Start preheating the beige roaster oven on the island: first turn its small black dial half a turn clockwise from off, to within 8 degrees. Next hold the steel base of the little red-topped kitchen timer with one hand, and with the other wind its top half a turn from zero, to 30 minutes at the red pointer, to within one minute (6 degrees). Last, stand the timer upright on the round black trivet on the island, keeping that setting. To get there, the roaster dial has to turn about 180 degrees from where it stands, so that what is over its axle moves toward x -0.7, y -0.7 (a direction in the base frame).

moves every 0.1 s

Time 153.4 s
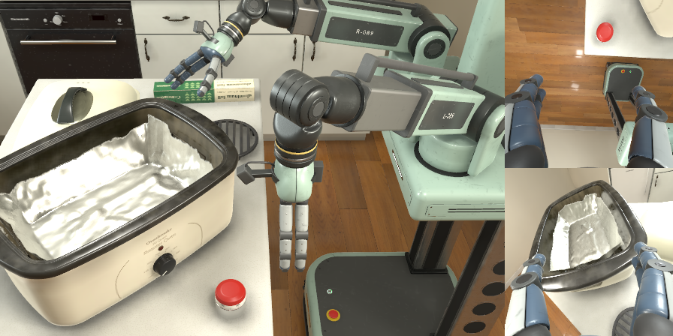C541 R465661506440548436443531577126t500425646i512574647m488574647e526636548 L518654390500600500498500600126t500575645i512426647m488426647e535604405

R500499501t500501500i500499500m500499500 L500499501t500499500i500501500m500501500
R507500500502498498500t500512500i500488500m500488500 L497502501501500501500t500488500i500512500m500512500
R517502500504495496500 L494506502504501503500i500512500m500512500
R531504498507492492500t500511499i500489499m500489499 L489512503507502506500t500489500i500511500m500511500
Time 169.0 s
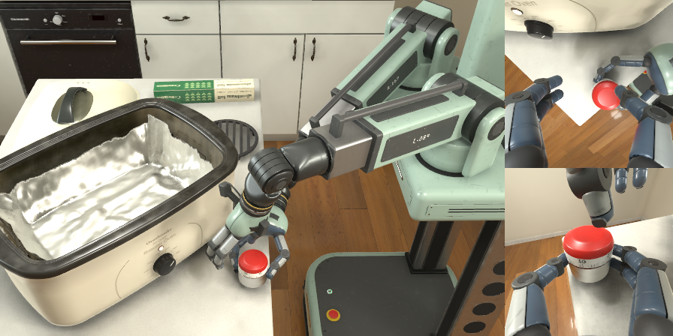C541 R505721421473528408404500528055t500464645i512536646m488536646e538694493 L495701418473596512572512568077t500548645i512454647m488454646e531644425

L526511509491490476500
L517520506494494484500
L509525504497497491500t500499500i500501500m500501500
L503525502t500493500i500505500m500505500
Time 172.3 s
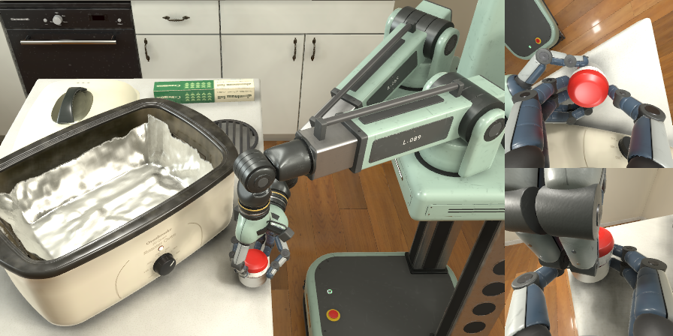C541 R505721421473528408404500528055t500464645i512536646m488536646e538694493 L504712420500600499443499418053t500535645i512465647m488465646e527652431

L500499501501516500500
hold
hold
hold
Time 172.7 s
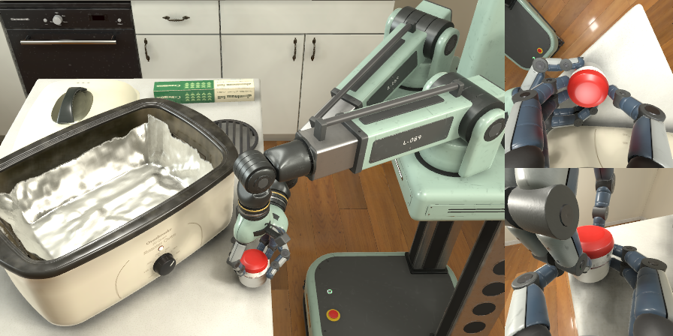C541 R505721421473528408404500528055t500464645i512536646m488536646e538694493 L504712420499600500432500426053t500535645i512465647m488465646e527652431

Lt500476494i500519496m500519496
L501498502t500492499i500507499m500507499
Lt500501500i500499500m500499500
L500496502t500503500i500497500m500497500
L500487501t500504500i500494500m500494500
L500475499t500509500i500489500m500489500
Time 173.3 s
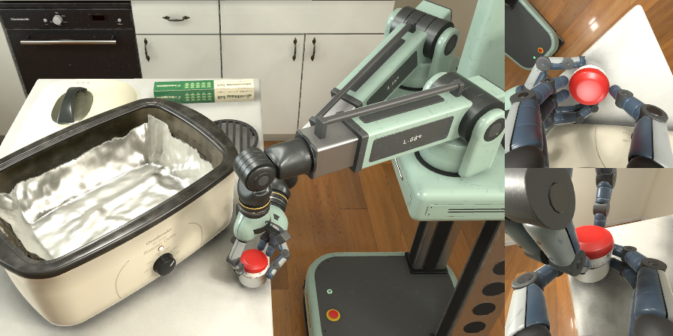C541 R505721421473528408404500528055t500464645i512536646m488536646e538694493 L504710420500600500432500426062t500540645i512461647m488461647e527651431

L501467492498498502500t500509500i500492500m500492500
R500499502 L503465482495497505500t500506500
R502499510 L505472467492494510500t500501500i500499500m500499500
R505498519499499500500 L507480455489492514500
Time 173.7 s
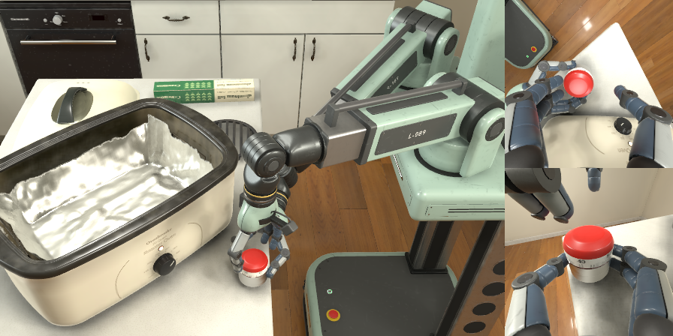C541 R505721422473528408404500528055t500464645i512536646m488536646e538694493 L505700412492600494436491424075t500547645i512455647m488455647e530642429

R508497530 L508486447487490516500
R510497539500498500500 L508489445486489517500
R511495548500497500500 L508489445487489517500
R511494556500496500500 L508489445487490517500
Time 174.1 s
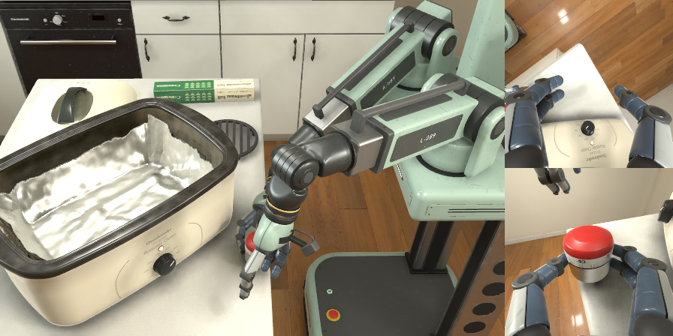C541 R508720436475527407403500526055t500464645i512536646m488536646e541693504 L507696393475594478450468420074t500546645i512455647m488455647e541641423

R509491563500496500500 L508489447487490517500
R506489569500495500500 L508489450488491516500
R501487572500494500500 L507490457489492514500
R496486574500494500500 L506492464491493512500
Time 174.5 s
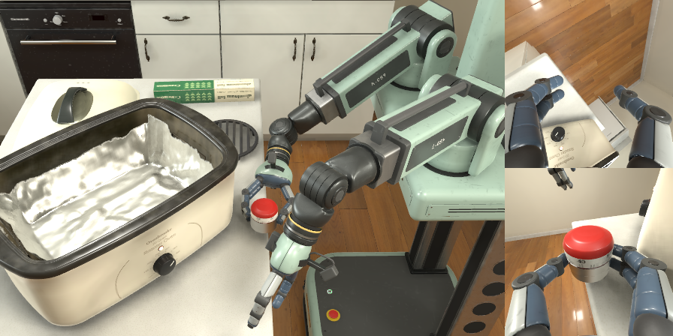C541 R511717459481527406402499520055t500464645i512536646m488536646e543690524 L509692376461585463466450421074t500546645i512455647m488455647e550643416

R489486573 L504494472493494509500
R483488573 L503495480495496507500
R477490571500501500500 L502496488496498504500
R474492571500503500500 L501498495498499502500
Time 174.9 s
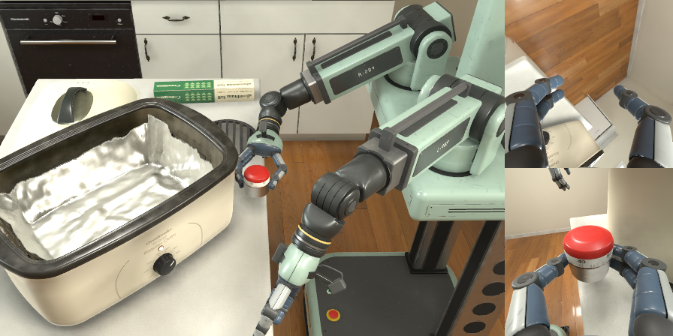C541 R505713483482527405402499518055t500464645i512536646m488536646e539686543 L510691369457579456474443422074t500546645i512455647m488455647e553645413

R472495570500507500500
R472497570500510499500
R473498568500512500500
R475498566500513500500
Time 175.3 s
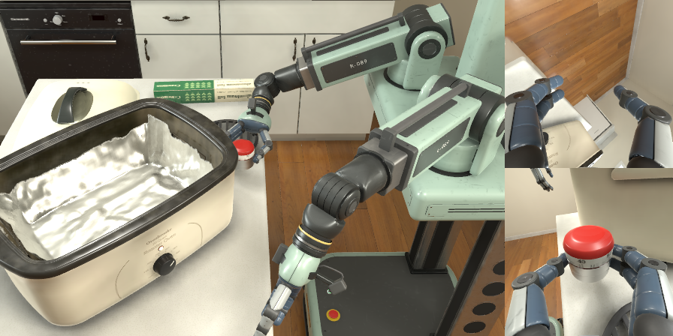C541 R496712507472527408404500529055t500464645i512536646m488536646e536686561 L510691369457579456474443422074t500546645i512455647m488455647e554645413

R479499561500513500500
R482499555500513500500
R485499546500511500500
R488499539500509500500
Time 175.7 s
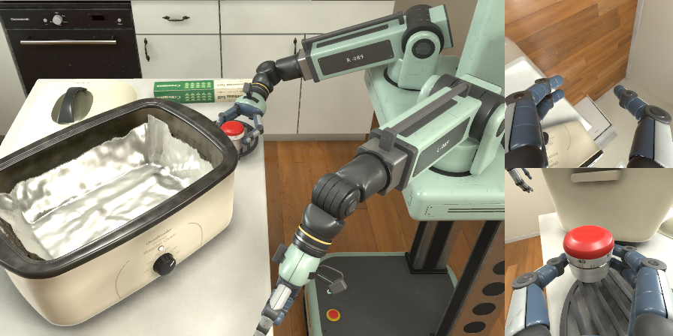C541 R490712525459527413409500542055t500464645i512536646m488536646e537685573 L510691369457579456474443422074t500546645i512455647m488455647e554645413

R491499530500507500500
R494499522501506500500
R496499513
hold
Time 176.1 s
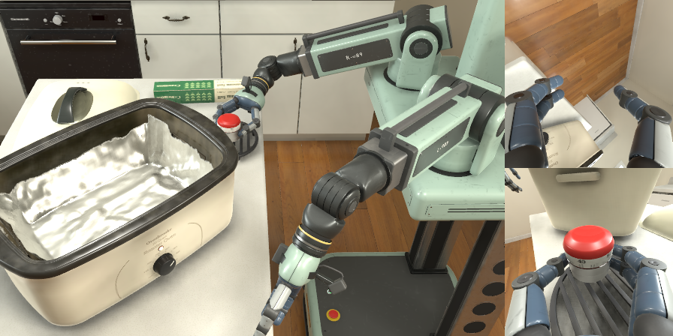C541 R488712532454528416412500548055t500464645i512536646m488536646e538685578 L510691369457579456474443422074t500546645i512455647m488455647e554645413

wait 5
R500500500
hold
hold
hold
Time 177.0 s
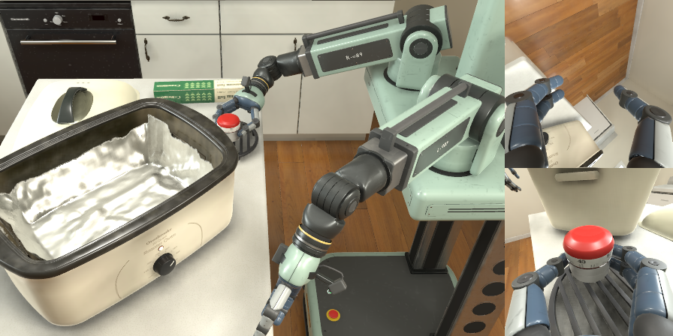C541 R488712533454528416412500548055t500464645i512536646m488536646e538685579 L510691369457579456474443422074t500546645i512455647m488455647e554645413

R499503506
R499506512
R498510516499500500500
R499512515 L500499500
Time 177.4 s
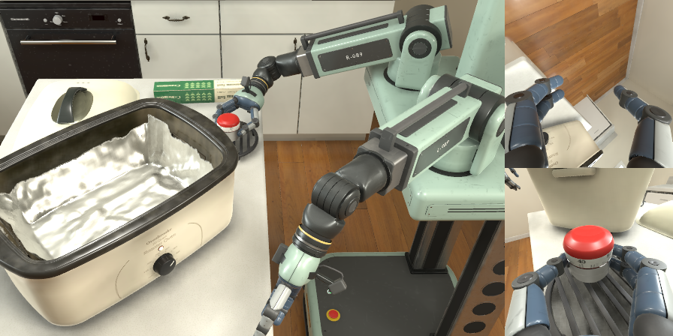C541 R487714536454527416412500548055t500464645i512536646m488536646e538687581 L510691369457579456474443422074t500546645i512455647m488455647e554645413

R499514510
R500513505
R500510502
R500507500
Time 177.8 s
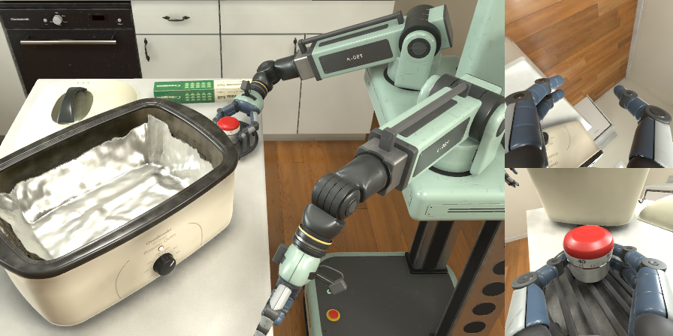C541 R487719538454527415412500548055t500464645i512536646m488536646e537691583 L510691369457579456474443422074t500546645i512455647m488455647e554645413

hold
R500501500
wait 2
Rt500517496i500486498m500486498
R500499501t500501500i500499500m500499500
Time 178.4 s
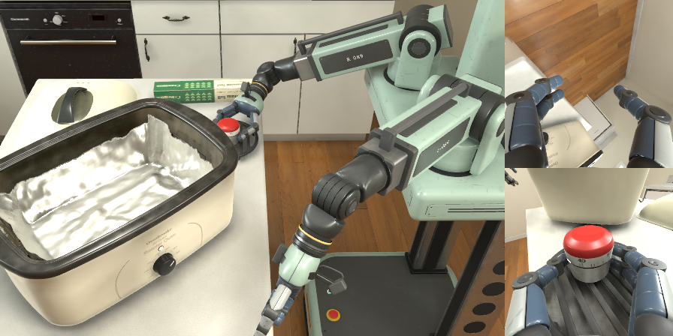C541 R487720538454527415412500548056t500464645i512536647m488537646e537692583 L510691369457579456474443422074t500546645i512455647m488455647e554645413

Rt500498500i500502500m500502500
R501499502t500496500i500504500m500504500
R503497506t500490500i500510500m500510500
R506494512t500483500i500517500m500516500
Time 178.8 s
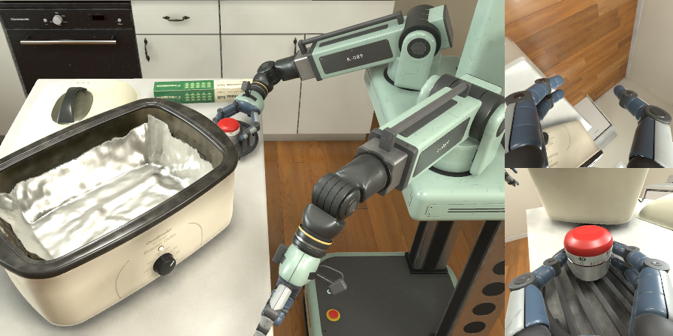C541 R488719539454527415412500548069t500457645i512543647m488543647e537692584 L510691369457579456474443422074t500546645i512455647m488455647e554645413

R510488521501501499500t500487500i500512500m500512500
R512482529502501498500t500493500
R506473533507503495500m500501500
R497467533512504492500
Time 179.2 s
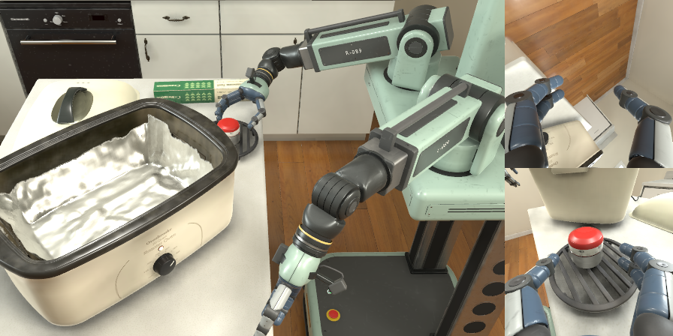C541 R491713549453532418413501550088t500447645i512552647m488552647e541686589 L510691369457579456474442422074t500546645i512455647m488455647e554645413

R488463529517506489500
R482462525519507488500
R480464522519507489500
R481468519517506490500
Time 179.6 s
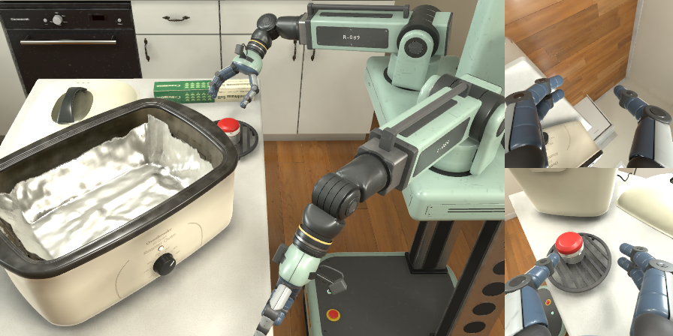C541 R485701558454555431417501556088t500447645i512552647m488552647e537666591 L510691369457579456474442422074t500546645i512455647m488455647e554645413

R484474515514505492500
R488480511510504493500
R493487507506503496500
hold
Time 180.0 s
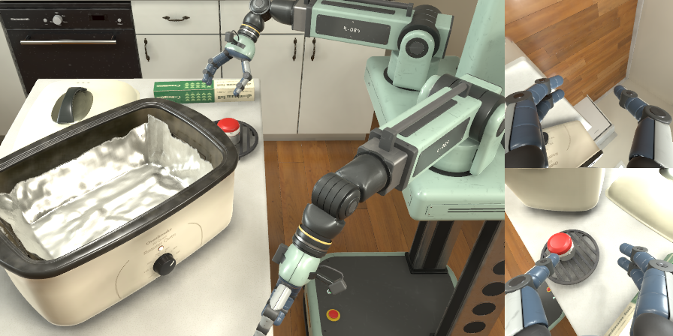C541 R482695562455566440420500560088t500447645i512552647m488552647e532654590 L510691369457579456474442422074t500546645i512455647m488455647e554645413

hold
hold
hold
hold
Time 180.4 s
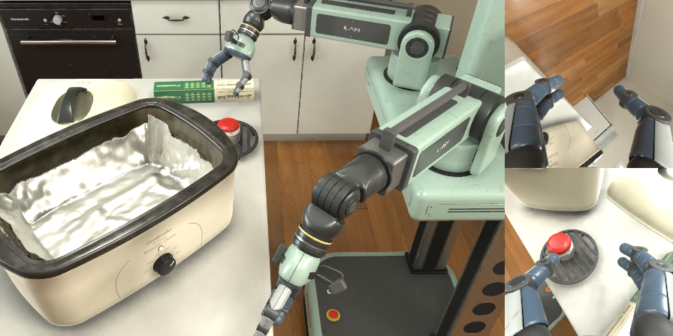C541 R482695562455567440420500560088t500447645i512552647m488552647e532654590 L510691369457579456474443422074t500546645i512455647m488455647e554645413

hold
hold
hold
hold
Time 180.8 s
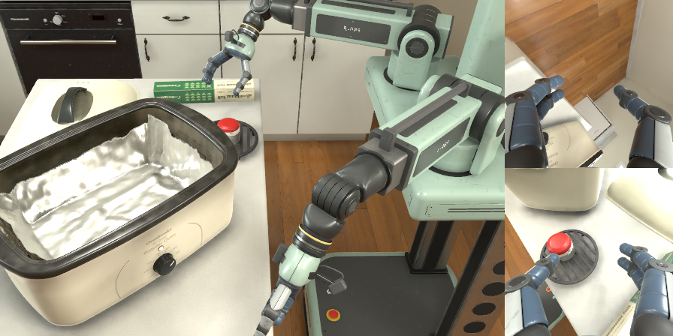C541 R482695562455566440420500560088t500447645i512552647m488552647e532654590 L510691369457579456474442422074t500546645i512455647m488455647e554645413

hold
hold
hold
hold
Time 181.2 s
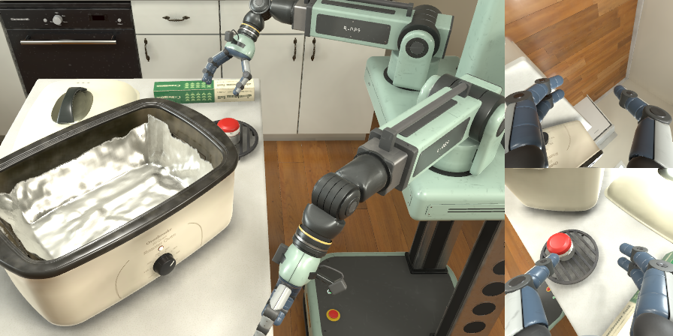C541 R482695562455566440420500560088t500447645i512552647m488552647e532654590 L510691369457579456474442422074t500546645i512455647m488455647e554645413

hold
hold
hold
hold
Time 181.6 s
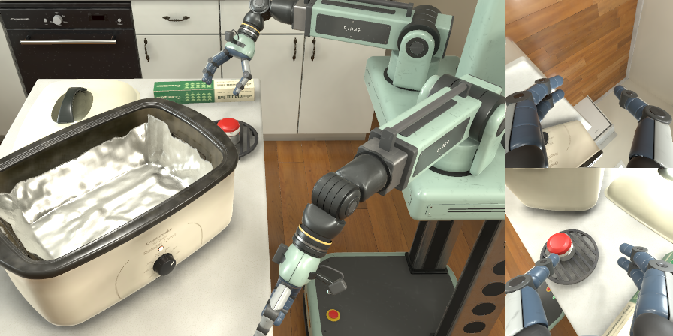C541 R482695562455566440420500560088t500447645i512552647m488552647e532654590 L510691369457579456474443422074t500546645i512455647m488455647e554645413

done
